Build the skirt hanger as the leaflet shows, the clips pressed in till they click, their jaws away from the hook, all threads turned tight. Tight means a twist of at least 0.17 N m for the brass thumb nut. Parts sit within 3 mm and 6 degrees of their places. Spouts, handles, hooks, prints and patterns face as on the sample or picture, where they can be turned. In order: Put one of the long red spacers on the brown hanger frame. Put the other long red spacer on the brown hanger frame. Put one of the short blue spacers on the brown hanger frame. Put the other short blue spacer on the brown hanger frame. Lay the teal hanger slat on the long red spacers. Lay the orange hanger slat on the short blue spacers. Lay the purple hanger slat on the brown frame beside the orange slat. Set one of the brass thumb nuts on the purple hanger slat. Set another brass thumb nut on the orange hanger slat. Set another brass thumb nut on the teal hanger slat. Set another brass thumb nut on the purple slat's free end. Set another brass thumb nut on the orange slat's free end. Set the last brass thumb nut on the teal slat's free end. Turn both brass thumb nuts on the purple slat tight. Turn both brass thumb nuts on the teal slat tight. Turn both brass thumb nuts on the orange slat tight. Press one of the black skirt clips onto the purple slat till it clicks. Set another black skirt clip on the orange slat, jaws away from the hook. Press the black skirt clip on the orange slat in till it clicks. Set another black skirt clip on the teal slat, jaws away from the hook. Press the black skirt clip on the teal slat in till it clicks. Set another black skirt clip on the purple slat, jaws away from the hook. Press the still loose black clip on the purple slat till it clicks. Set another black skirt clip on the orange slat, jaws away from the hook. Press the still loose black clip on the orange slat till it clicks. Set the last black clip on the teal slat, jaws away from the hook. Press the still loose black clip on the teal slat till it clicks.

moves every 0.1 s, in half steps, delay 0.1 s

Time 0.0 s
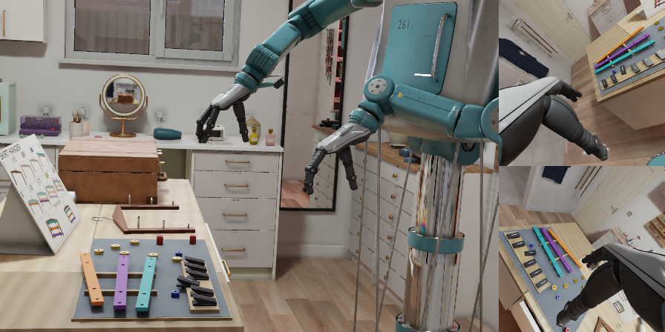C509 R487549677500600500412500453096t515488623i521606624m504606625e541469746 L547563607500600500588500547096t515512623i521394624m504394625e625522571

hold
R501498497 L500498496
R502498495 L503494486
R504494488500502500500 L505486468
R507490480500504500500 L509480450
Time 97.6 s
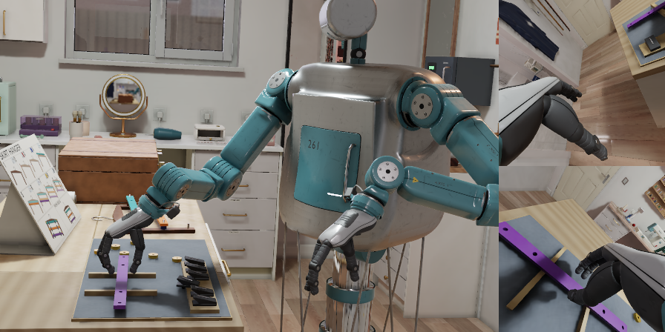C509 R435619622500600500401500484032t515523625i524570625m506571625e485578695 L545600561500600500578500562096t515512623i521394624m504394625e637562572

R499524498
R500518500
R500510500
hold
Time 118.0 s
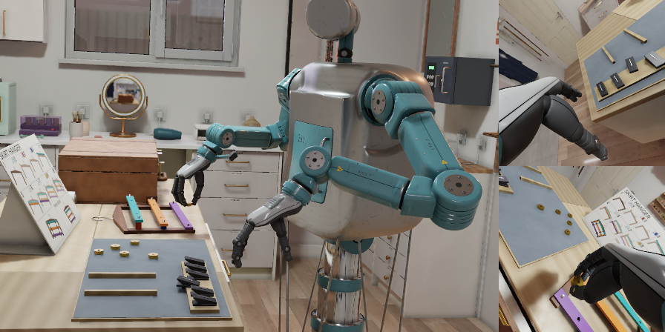C509 R460607755500600500413500451017t515531624i524563625m507563625e536558813 L512600593500600500592500540096t515512623i521394624m504394625e604562580

R500536513
R501526504
R500514500
hold
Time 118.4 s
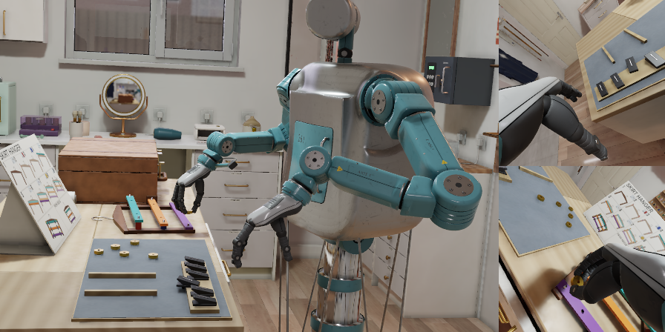C509 R461613758500600500412500452017t515531624i524563625m507563625e540559813 L512600593500600500592500540096t515512623i521394624m504394625e604562580

hold
hold
R499506498
R499512498
R501520497
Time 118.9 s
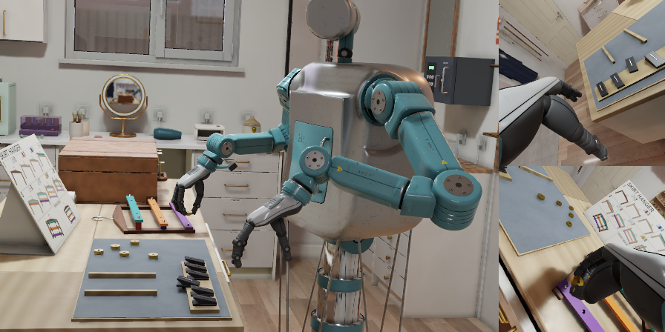C509 R460615757500600500412500452017t515531624i524563625m507563625e540560812 L512600593500600500592500540096t515512623i521394624m504394625e604562580

R503524497
R504522499
R500516500
R500512500
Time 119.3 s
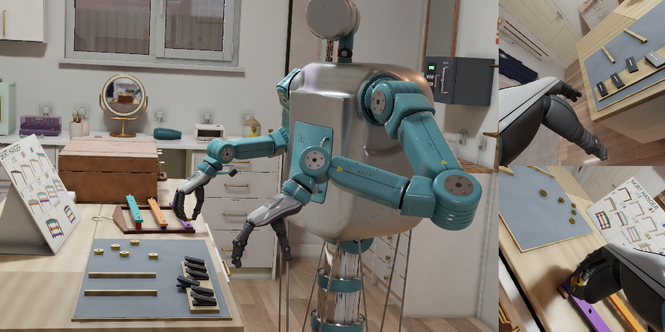C509 R461619757500600500412500452017t515531624i524563625m507563625e540562811 L512600593500600500592500540096t515512623i521394624m504394625e604562580

R500510500
R500508500
R500508500
hold
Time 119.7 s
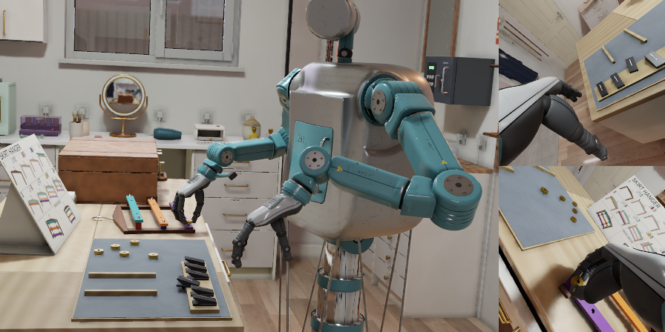C509 R461621757500600500412500452017t515531624i524563625m507563625e540562810 L512600593500600500592500540096t515512623i521394624m504394625e604562580

hold
hold
R500500500t500506498i500497499m500497499
R500502500t500501500i500499500m500499500
Rt500499500i500501500m500501500
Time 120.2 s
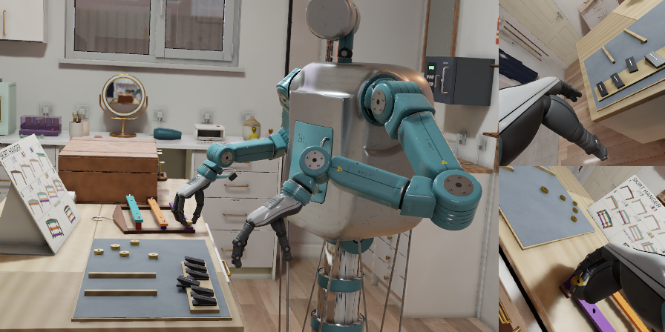C509 R461622757500600500412500452017t515531624i524563625m507563625e540563810 L512600593500600500592500540096t515512623i521394624m504394625e604562580

R500496500t500499500i500502500m500502500
R500490500t500498500i500503500m500503500
R500480500t500498500i500503500m500503500
R499460498t500493500i500506500m500506500
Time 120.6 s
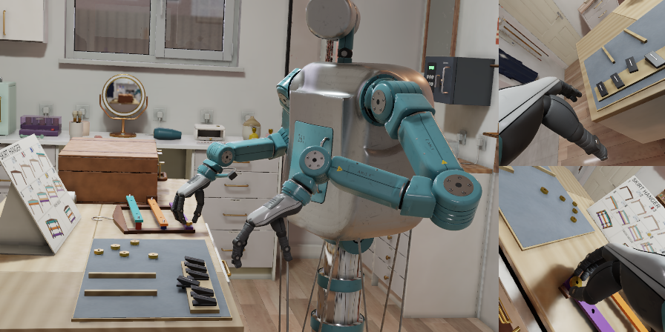C509 R461621757500600500412500452022t515528624i524566625m507566625e540562810 L512600593500600500592500540096t515512623i521394624m504394625e604562580

R499444496t500494500
R496440482
R494446466
R488462445t500499500
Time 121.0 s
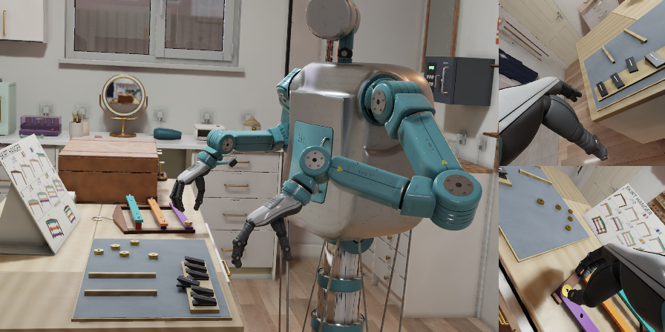C509 R460610755500600500412500452033t515523624i524571625m507571625e538560812 L512600593500600500592500540096t515512623i521394624m504394625e604562580

R483480425
R479492405
R478498395
R476500391
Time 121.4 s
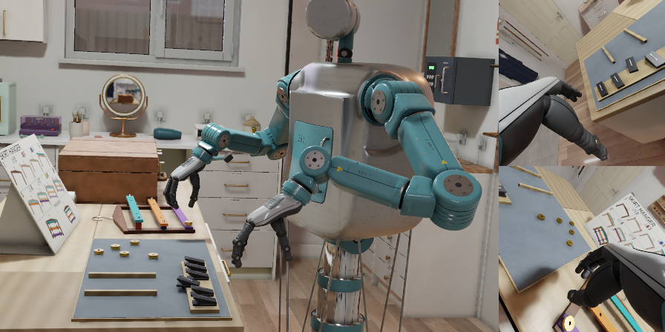C509 R457606741500600500412500452034t515522624i524571625m507571625e526565808 L512600593500600500592500540096t515512623i521394624m504394625e604562580

R476500390
R477498389
R477498389
R477498389
